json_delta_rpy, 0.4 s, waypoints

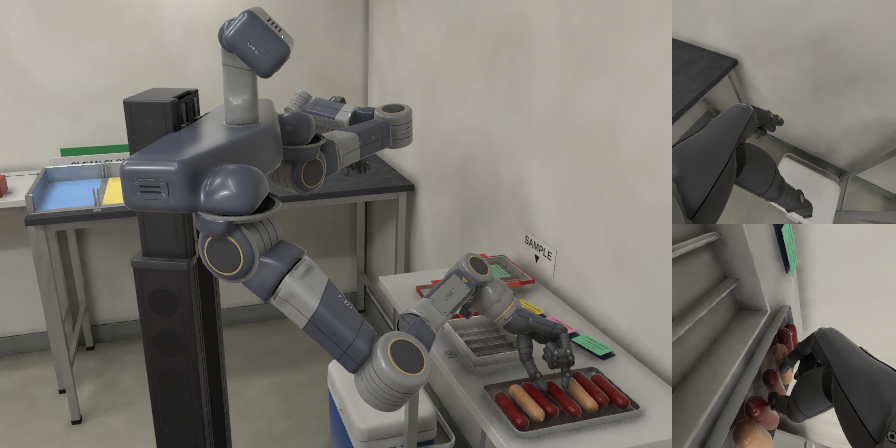R 599 -88 30, 27 -64 -72, 92 39 0, 16, tips 15 24 124, 15 67 126, 6 44 75, -10 40 66, -22 39 60. L 165 626 201, 45 -30 -84, -37 -92 13, 96, tips 15 12 123, 21 -106 124, 4 -106 125, -13 -107 122, -28 -104 102. Base. Camera 361 -1078 694, -14 92 -36, 99 14 -1

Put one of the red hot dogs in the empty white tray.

{"right": {"position": {"x": -6.5, "y": -2.8, "z": -1.1}, "grip": 0.18, "thumb": {"thumb_x": 0.9, "thumb_y": -0.2, "thumb_z": 0.0}, "index": {"index_x": -0.2, "index_y": 0.5, "index_z": 0.2}, "middle": {"middle_x": -0.1, "middle_y": -0.1, "middle_z": 0.0}, "ring": {"ring_x": -0.1, "ring_y": -0.1, "ring_z": -0.3}, "little": {"little_x": 0.2, "little_y": 0.0, "little_z": 0.1}}, "left": {"position": {"x": -0.1, "y": -0.1, "z": 0.1}, "rotation": {"roll": 0.1, "pitch": 0.1, "yaw": 0.0}}, "base": {"forward": 0.1, "left": 0.0, "turn_left": 0.0}}
